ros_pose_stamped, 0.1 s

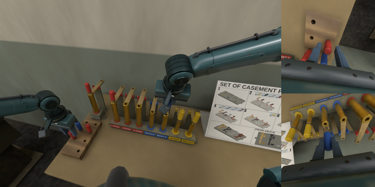R 439 -183 246, 39 -16 -91, 38 92 1, 20. L 466 263 87, 1 0 -100, 38 93 0, 38. Base. Camera 114 -14 577, 76 -12 -64, -16 -99 0
right_pose: {position: {x: 0.4386, y: -0.1834, z: 0.2462}, orientation: {x: 0.192, y: 0.958, z: -0.039, w: 0.209}}
right_gripper: {position: 0.0198}
left_pose: {position: {x: 0.4659, y: 0.2629, z: 0.0867}, orientation: {x: 0.191, y: 0.982, z: -0.001, w: 0.005}}
left_gripper: {position: 0.0379}
base: {forward: 0.0000, left: 0.0000, turn_left: 0.000}

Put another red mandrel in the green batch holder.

right_pose: {position: {x: 0.4384, y: -0.1835, z: 0.2468}, orientation: {x: 0.192, y: 0.958, z: -0.039, w: 0.209}}
right_gripper: {position: 0.0000}
left_pose: {position: {x: 0.4657, y: 0.2630, z: 0.0771}, orientation: {x: 0.196, y: 0.981, z: -0.006, w: 0.004}}
left_gripper: {position: 0.0000}
base: {forward: -0.0001, left: 0.0000, turn_left: 0.000}
